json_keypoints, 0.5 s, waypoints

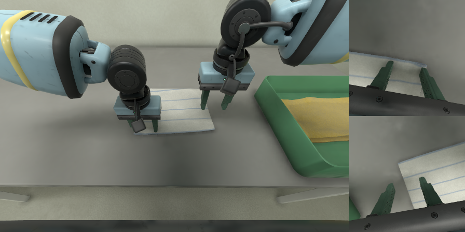R 491 -115 94, 1 0 -100, 0 100 0, 51. L 459 93 20, 0 1 -100, 0 100 1, 54. Base. Head 0 52. Camera 228 0 372, 62 0 -78, 0 -100 0
{"right": {"points": [489.9, -115.6, 214.4, 490.8, -150.6, 94.3, 490.8, -79.8, 94.5]}, "left": {"points": [459.0, 91.4, 140.0, 459.1, 130.0, 20.4, 459.3, 55.6, 19.6]}, "base": [0.0, 0.0, 0.000], "head": [-0.001, 0.900]}

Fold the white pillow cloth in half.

{"left": {"points": [458.9, 91.4, 131.9, 459.0, 130.0, 12.3, 459.2, 55.6, 11.5]}}
